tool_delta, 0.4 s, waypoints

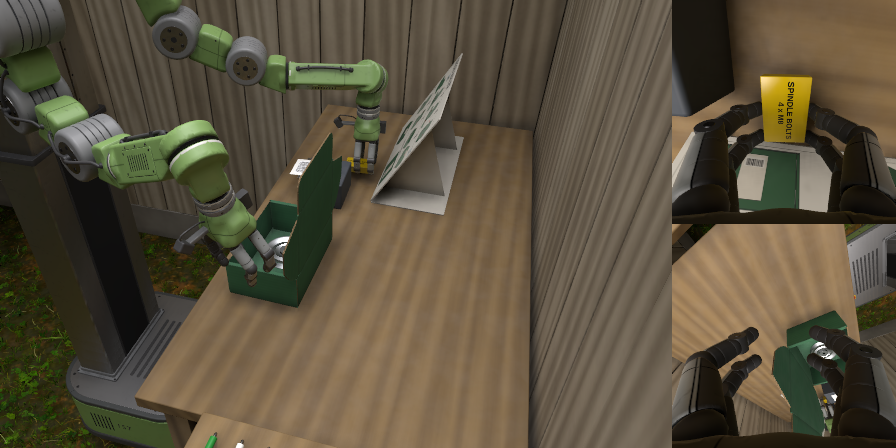R -155 647 722, 16 97 18, -74 0 67, 56, tips 18 -36 146, 18 36 146, -18 36 147, -18 -36 146. L 86 830 1335, -1 100 -3, 18 3 98, 43, tips 18 30 147, 18 -29 146, -18 -28 147, -18 31 147. Base. Camera 1640, 0 61 79, 100 0 0

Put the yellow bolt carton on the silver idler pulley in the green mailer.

R500501499500500500501t500500500i500500500m500500500r500500499 L509483420501500500485t500491498i500511498m500512498r500488498 B500500500
